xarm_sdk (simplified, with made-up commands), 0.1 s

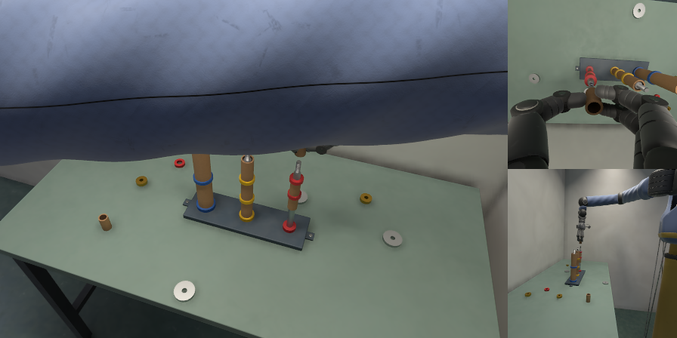R 42 -858 312, 4 2 -100, 87 49 5, 13, tips 0 -20 158, 15 13 160, -15 19 160. Base. Camera -330 -358 859, 51 -49 -71, -68 -74 2
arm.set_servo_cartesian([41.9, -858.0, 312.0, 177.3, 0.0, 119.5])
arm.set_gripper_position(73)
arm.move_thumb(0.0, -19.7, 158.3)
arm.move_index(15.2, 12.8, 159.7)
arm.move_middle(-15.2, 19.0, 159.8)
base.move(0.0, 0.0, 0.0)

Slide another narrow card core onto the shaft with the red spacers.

arm.set_servo_cartesian([41.7, -857.4, 308.9, 176.9, 0.2, 119.5])
arm.set_gripper_position(0)
arm.move_thumb(0.0, -11.7, 154.9)
arm.move_index(15.2, 6.8, 156.6)
arm.move_middle(-15.2, 10.0, 154.9)
